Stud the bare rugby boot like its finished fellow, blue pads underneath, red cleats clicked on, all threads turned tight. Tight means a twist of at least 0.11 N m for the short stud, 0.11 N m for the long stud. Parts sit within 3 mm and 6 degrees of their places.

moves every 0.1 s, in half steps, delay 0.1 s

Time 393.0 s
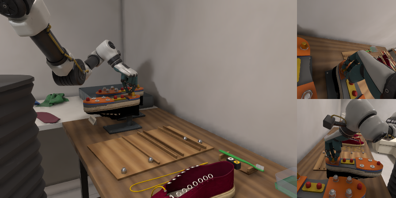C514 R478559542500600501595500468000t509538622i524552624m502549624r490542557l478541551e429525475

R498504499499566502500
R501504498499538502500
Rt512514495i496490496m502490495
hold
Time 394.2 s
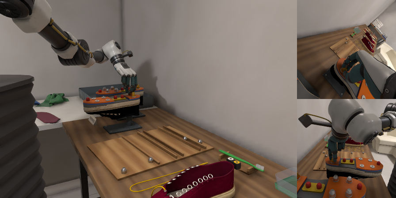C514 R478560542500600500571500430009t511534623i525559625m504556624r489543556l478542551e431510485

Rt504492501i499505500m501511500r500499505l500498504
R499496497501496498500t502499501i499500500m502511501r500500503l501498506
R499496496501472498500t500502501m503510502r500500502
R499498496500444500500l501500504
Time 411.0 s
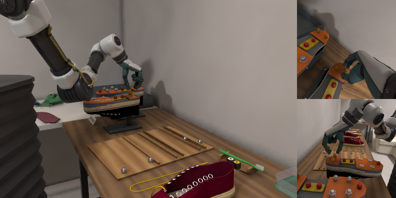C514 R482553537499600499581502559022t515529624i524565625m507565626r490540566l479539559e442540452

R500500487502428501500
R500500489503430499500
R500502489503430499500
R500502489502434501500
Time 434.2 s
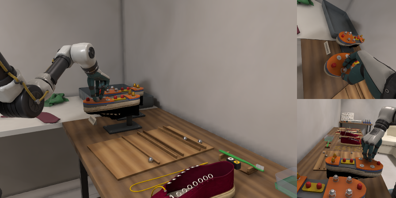C514 R445560513500600500531500595023t514527624i524565625m506564625r490541558l478540552e409541422

R499496502r500500503l500500502
R500496506t500501500r500500502l500501503
R495496515r500500502
R486496521r500500502l501500502
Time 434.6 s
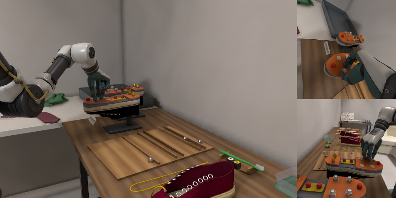C514 R445560514500600500532500595024t515527624i524565625m506566625r490540563l478539557e409540423

R483494528t501503500r500500502l501500501
R492494533t502506500r500500502l501500501
R510496531t502508499l500500501
R527496520t500509499
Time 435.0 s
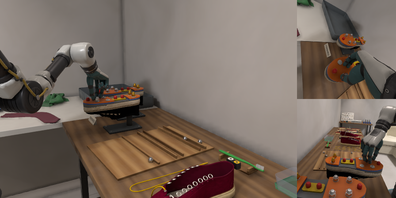C514 R443560519500600500531500595026t516524625i524565625m506566625r490540565l479540559e408537427

R533496502t498506499
R530496483
R517496472t498499500
R500498466t499497500
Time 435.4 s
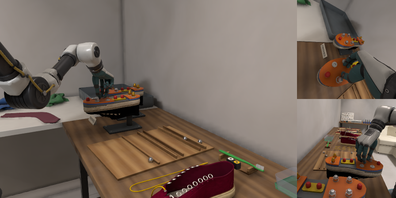C514 R449560519500600500532500595019t515532624i524565625m506566625r490540566l478540559e413537426

R483496470
R469500480
R465498498t502495501
R465498513499500502500t505496501
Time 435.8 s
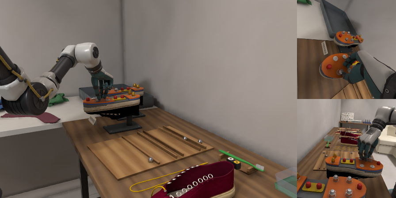C514 R447560514501600500532499595021t510529624i524565625m506566625r490540566l478540559e410540423

R475496527t507499501
R490494535t507503500
R508494531t504506500
R525494520t501507499
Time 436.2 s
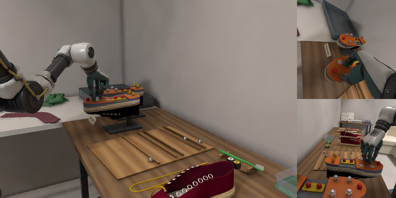C514 R443560519500600500532500595026t518524625i524565625m506566625r490540566l478540559e408537427

R532498501t498503499
R529496485
R519498471t494500500
R500498466
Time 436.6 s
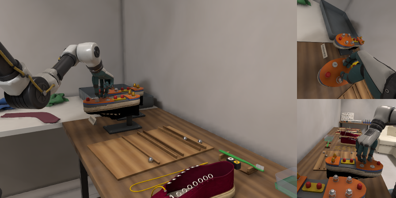C514 R449560519500600500532500595019t517531623i524565625m506566625r490540566l478540559e413537426

R484498469t497496501
R470500478t499495501
R465498498t500496501
R465498513t503496501
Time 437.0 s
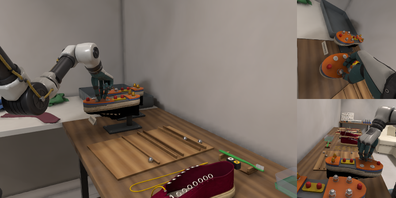C514 R447560514500600500532500595022t511529624i524565625m506566625r490540566l478540559e410540423

R475496527t505499501
R492494533t506503500
R510494531t505506499
R526494522t503508499
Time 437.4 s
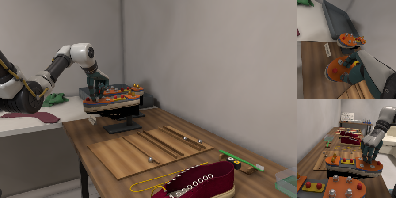C514 R443560519500600500531500595029t516521626i524565625m506566625r490540566l478540559e408537427

R533494503t500508498
R531494486t497507499
R521496471t494504499
R502498465t495500500
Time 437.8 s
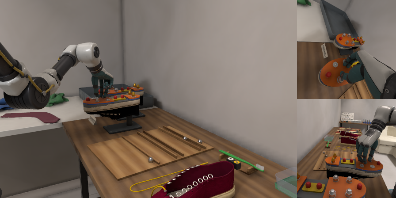C514 R449560519500600500532500595017t519534623i524565625m506566625r490540566l478540559e413537426

R486498469t494495501
R471498479t496492502
R463498495t499490502
R464500512t503490502
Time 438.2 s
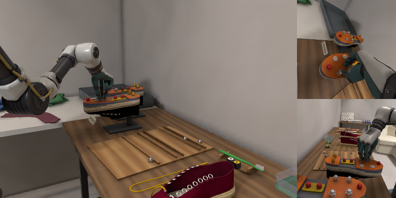C514 R447560514500600500532500595016t509534623i524565625m506566625r490540566l478540559e410540423

R471500526t507492502
R490498535t509498501
R509494533t508504500
R526494522t505507499
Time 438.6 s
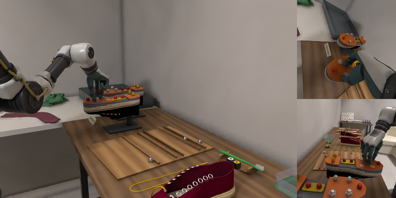C514 R443560519500600500531500595031t515520625i524565625m506566625r490540566l478540559e408537427

R533496503t501509499
R531496486t497508499
R521496471t493505499
R503498463t493501500
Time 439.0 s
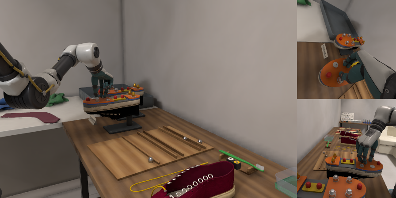C514 R448560520500600500532500595021t522530624i524565625m506566625r490540566l478540559e412536427

R486500467t493496501
R470500478t495492502
R461498496t498491502
R461498514t502490502
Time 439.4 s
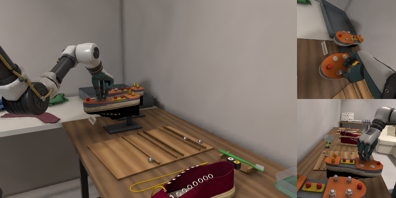C514 R447560514501600500532499595017t509534623i524565625m506566625r490540566l478540559e410540423

R471500528t507493502
R487500536t510499501
R507498534t510506500
R525496524t506509499
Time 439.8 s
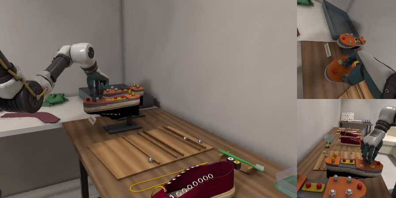C514 R443560518500600500532500595032t513519626i524565625m506566625r490540566l478540559e407538426

R535496504t502508499
R530496483t499505499
R517496470t497502499
R498498463t497500500
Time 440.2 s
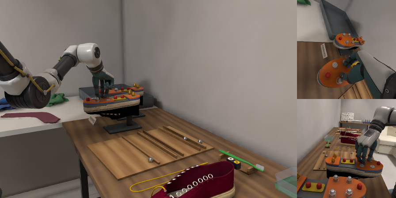C514 R449560521500600500532500595022t519529624i524565625m506566625r490540566l478540559e412536428

R484500467t496496501
R468498478t497493502
R460500494t500491502
R459500513t503491502
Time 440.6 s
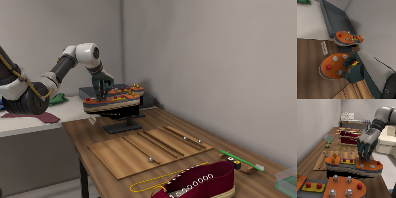C514 R447560515501600500532499595018t509532623i524565625m506566625r490540566l478540559e410540423

R469500527t508494502
R486496538t510500501
R509496535t509506500
R527496520t504507499
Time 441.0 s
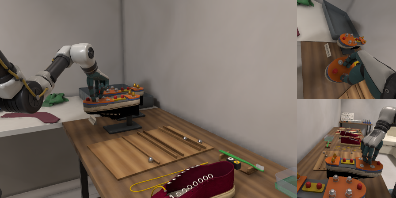C514 R443560519500600500531500595030t515520626i524565625m506566625r490540566l478540559e407538426

R533496502t500505499
R530496483t496504499
R515496469
R498500463t496500500
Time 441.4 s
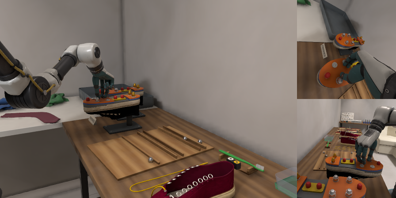C514 R449560520500600500532500595021t517529624i524565625m506566625r490540566l478540559e413537426

R482498468t498498500
R468500478t499494501
R467498490t501495501
R477498498t505494502
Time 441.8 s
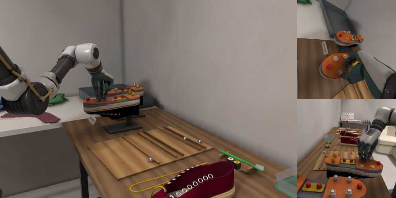C514 R447561514501600500532500595019t509532623i524565625m506566625r490540566l478540559e410540423

R485498501t508495502
Rt506499500
Rt504501500
Rt503503499
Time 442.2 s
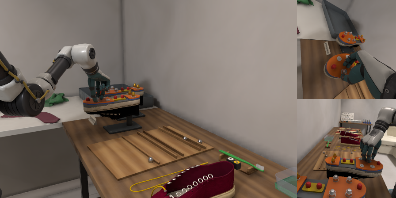C514 R444561514500600500531500595027t516524625i524565625m506566625r490540566l478540559e409540423

Rt501504499
Rt500505499
R500496500
Rt499506499
hold
Rt498507499
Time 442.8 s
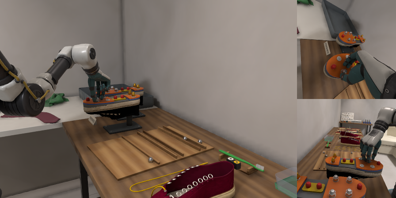C514 R445561514500600500532500595026t517525625i524565625m506566625r490540566l478540559e409540423

hold
R497494501t497508499
R490494511t497509499
R483494524
R490494533t498510498
R502496535t498511498
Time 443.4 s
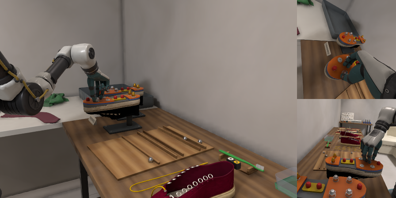C514 R443561516500600500532500595026t515525625i524565625m506566625r490540566l478540559e408539424

R521494529t498512497
R531498513
R531496492t500497500
R522496476t501493501
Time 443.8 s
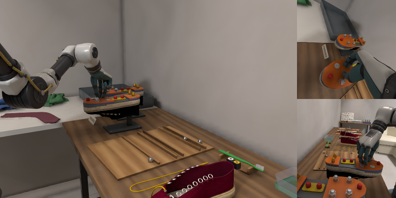C514 R448561522500600500532500595015t514536623i524565625m506566625r490540566l478540559e412536428

R506496466
R491498465t501496501
R475498474
R466500483t501497501
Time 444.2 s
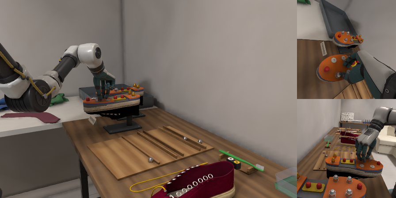C514 R449561516500600500532500595020t514530624i524565625m506566625r490540566l478540559e412539423

R472498488t503497501
R481498487t507497501
R491498490t506499500
Rt502501500
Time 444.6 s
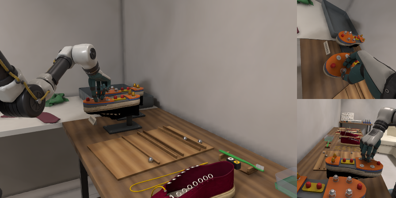C514 R445561513500600500531500595024t515527625i524565625m506566625r490540566l478540559e409541421

Rt499501500
R501496498
hold
hold
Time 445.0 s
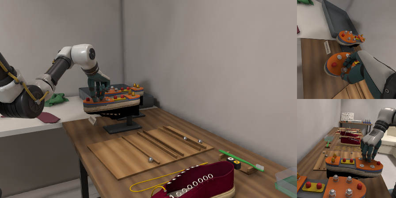C514 R445561513500600500532500595023t516528625i524565625m506566625r490540566l478540559e409541421

hold
Rt500504499i500499500m500499500
Rt500509498i500496499m500497499r500500499l501500499
R498496499500482500500t500504499i500499500m500499500r500500501l501500500
R498496499500450500500t500499500
R498494499500424500500t500497501r500500501
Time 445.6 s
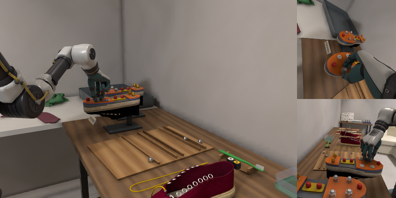C514 R445561513500600500523500597017t515531624i524563625m506564625r490540566l479540559e413541421

R498494499500414500500
R498494499502432501500
R498494499502464501500
Rt500501499
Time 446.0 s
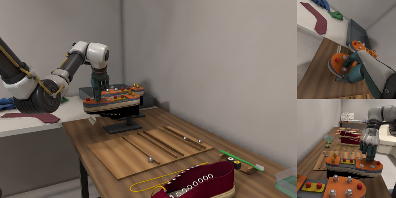C514 R445561513500600500477500597021t515529625i523564625m506564625r490540566l479540559e422537421

hold
Rt500501500
hold
hold
